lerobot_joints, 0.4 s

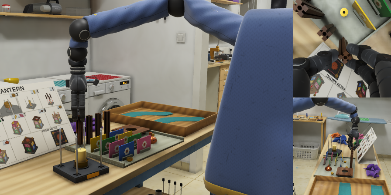R joints 114 17 -119 87 -70 24 25, 847 -43 141, -1 0 -100, -70 72 0, 11, tips 0 -17 176, 15 17 178, -15 16 178. Torso joints 625. Camera -242 975 506, 58 -79 -19, -80 -59 2
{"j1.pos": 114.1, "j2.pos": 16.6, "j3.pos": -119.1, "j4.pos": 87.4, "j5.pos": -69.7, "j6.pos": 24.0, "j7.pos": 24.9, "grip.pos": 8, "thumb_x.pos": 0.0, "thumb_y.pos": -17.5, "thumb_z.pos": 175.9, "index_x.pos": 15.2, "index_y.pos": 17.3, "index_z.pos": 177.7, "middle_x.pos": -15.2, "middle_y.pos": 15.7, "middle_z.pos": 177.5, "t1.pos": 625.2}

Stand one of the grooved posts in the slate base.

{"j1.pos": 119.7, "j2.pos": 15.5, "j3.pos": -117.9, "j4.pos": 89.9, "j5.pos": -71.1, "j6.pos": 28.6, "j7.pos": 28.9, "grip.pos": 0, "thumb_x.pos": 0.0, "thumb_y.pos": -6.6, "thumb_z.pos": 172.1, "index_x.pos": 15.2, "index_y.pos": 9.1, "index_z.pos": 174.5, "middle_x.pos": -15.2, "middle_y.pos": 7.8, "middle_z.pos": 174.5, "t1.pos": 625.3}
